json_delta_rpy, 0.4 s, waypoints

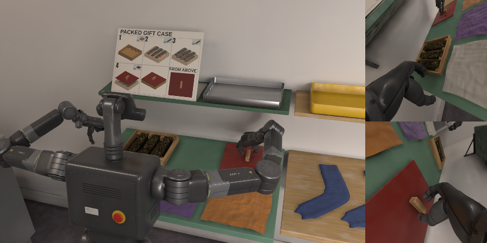R 627 -381 809, 47 3 -88, -5 100 1, 40, tips 15 19 124, 24 74 125, 6 74 126, -10 40 66, -21 39 60. L 441 298 893, 9 0 -100, -70 71 -7, 62, tips 15 -8 125, 24 -84 126, 6 -85 126, -10 -41 66, -21 -39 60. Base. Camera -766 -547 1788, 82 29 -50, 31 -95 -5

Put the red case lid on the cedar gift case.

{"right": {"position": {"x": 0.1, "y": 0.0, "z": -18.5}, "rotation": {"roll": -0.4, "pitch": -0.2, "yaw": -0.5}, "grip": 0.38, "thumb": {"thumb_x": 0.0, "thumb_y": 2.7, "thumb_z": 0.0}, "index": {"index_x": 0.0, "index_y": -1.1, "index_z": 0.0}, "middle": {"middle_x": 0.0, "middle_y": -0.6, "middle_z": 0.0}, "ring": {"ring_x": 0.0, "ring_y": -0.1, "ring_z": -0.1}, "little": {"little_x": 0.0, "little_y": 0.0, "little_z": 0.5}}, "left": {"rotation": {"roll": -0.1, "pitch": 0.0, "yaw": 0.0}, "thumb": {"thumb_x": 0.1, "thumb_y": -0.1, "thumb_z": 0.0}, "index": {"index_x": 0.0, "index_y": -0.2, "index_z": 0.0}, "middle": {"middle_x": 0.0, "middle_y": -0.2, "middle_z": 0.0}, "little": {"little_x": 0.3, "little_y": 0.0, "little_z": 0.1}}}
